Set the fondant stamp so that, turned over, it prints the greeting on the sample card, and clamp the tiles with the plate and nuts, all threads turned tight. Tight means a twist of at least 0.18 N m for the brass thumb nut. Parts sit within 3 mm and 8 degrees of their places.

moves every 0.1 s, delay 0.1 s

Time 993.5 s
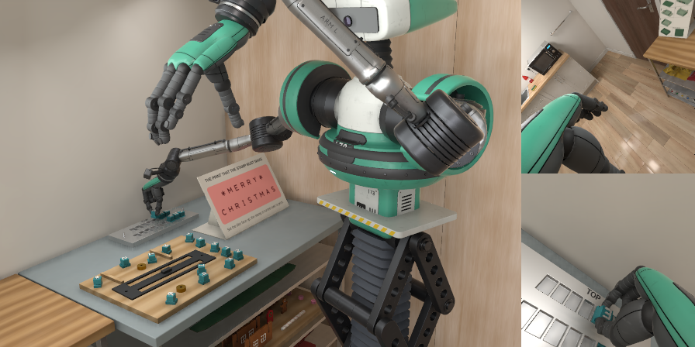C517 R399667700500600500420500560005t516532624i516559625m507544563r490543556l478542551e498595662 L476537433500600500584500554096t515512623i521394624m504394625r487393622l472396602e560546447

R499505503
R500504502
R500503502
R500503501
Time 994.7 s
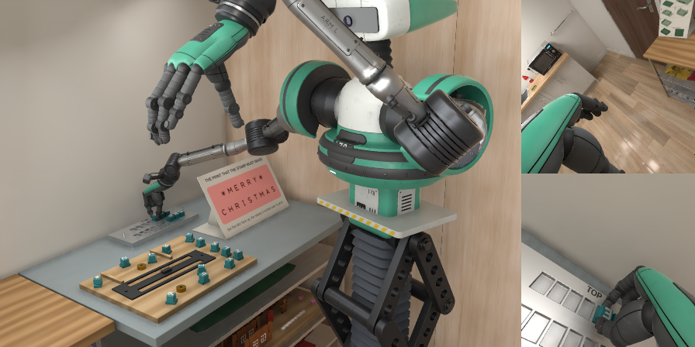C517 R399671701500600500422500562005t516532624i516560625m507544563r490543556l478542551e495596659 L476537433500600500584500554096t515512623i521394624m504394625r487393622l472396602e560546447

Rt500499500
Rt500498500i500502500
Rt500498500i500502500
Rt500496500i500505500m500500502r500499501l500499501
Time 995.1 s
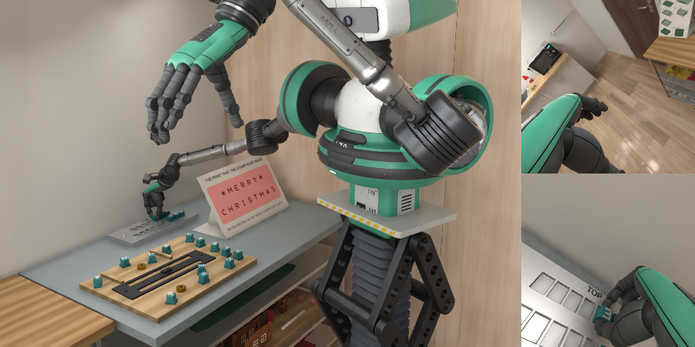C517 R399671701500600500422500562009t516529624i516562625m507544563r490543556l478542551e494596659 L476537433500600500584500554096t515512623i521394624m504394625r487393622l472396602e560546447

Ri500505500m500498504r500500503l500500503
Ri499504500m500498507r500499504l500499504
Rm499499507r500497504l501498506
Rm499501506r500498505
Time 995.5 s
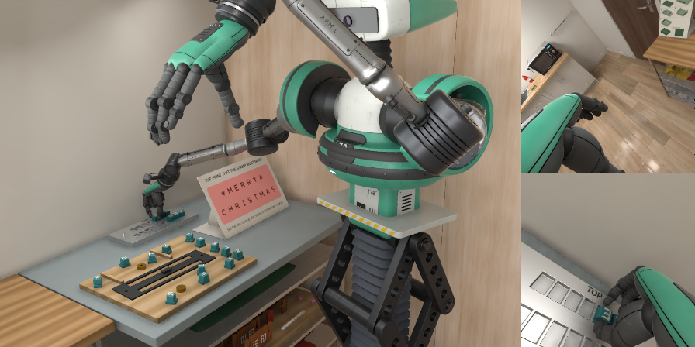C517 R399671701500600500422500562014t516526624i515568625m507542569r490542560l478541554e495596659 L476537433500600500584500554096t515512623i521394624m504394625r487393622l472396602e560546447

Rm500500502r500500504l500500502
Rm500501502r500501503l500500502
Rr500500502
Rm500501502l501499502
Rr500499501
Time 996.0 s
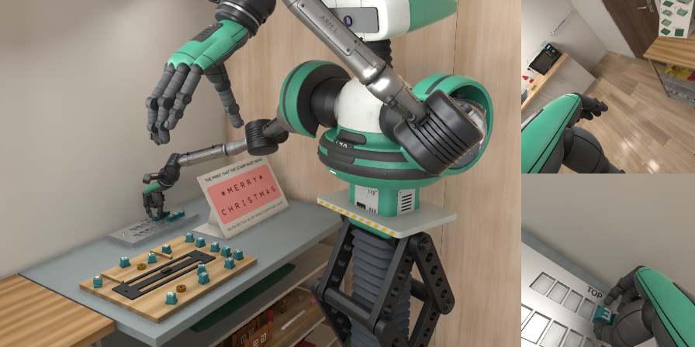C517 R399671701500600500422500562015t516526624i515568625m506543573r490541565l478540559e495596659 L476537433500600500584500554096t515512623i521394624m504394625r487393622l472396602e560546447

R500493500r500500501
R500480500
R504472493500498500500
R511471481500495500500
